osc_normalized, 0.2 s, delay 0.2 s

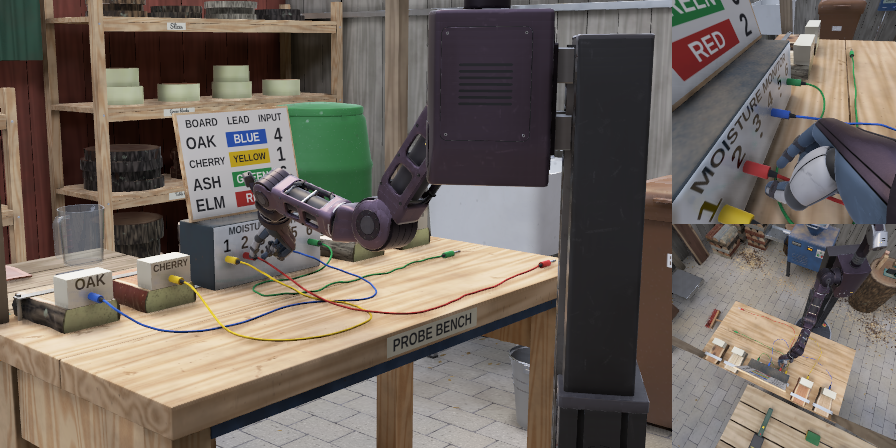R 515 -487 69, 63 -17 -76, -53 -80 -26, 9, tips 13 24 104, 14 54 105, 5 37 60, -8 34 53, -18 33 48. Base. Camera -19 1269 478, 21 -96 -19, -98 -21 0

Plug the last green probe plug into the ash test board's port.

[-0.127, 0.061, 0.104, 0.000, 0.000, 0.000, 0.59, 0.001, 0.008, 0.000, 0.000, 0.000, 0.000, 0.000, 0.000, 0.000, 0.000, 0.000, 0.000, -0.002, 0.000, 0.006, 0.000, 0.000, 0.000]
